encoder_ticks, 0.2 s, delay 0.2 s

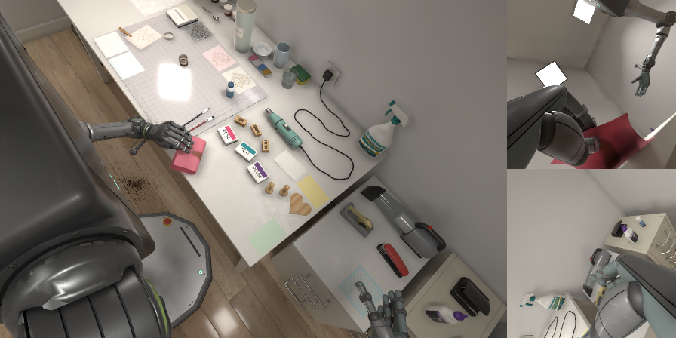R joints -25 62 107 -94 11 -105, 493 -542 1059, 63 75 -20, 63 -65 -43, 114, tips 18 -13 147, 25 124 148, 5 125 149, -15 125 145, -33 123 122. L joints -7 12 56 -49 89 40, 378 184 812, 52 -80 -31, -7 32 -95, 0, tips 18 -49 146, 25 -65 148, 5 -64 148, -15 -61 145, -33 -64 130. Torso joints 907. Camera 172 -311 1752, 35 27 -90, 78 -61 12
1766,2757,3261,975,2168,856,114,18,-13,147,25,124,148,5,125,149,-15,125,145,-33,123,122,1967,2180,2685,1494,3062,2501,0,18,-49,146,25,-65,148,5,-64,148,-15,-61,145,-33,-64,130,907

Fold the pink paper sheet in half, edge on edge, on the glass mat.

1766,2757,3261,976,2168,856,114,18,-13,147,25,124,148,5,125,149,-15,125,145,-33,123,122,1954,2192,2721,1450,3012,2557,0,19,-52,145,24,-63,148,5,-64,148,-15,-61,145,-33,-64,130,907
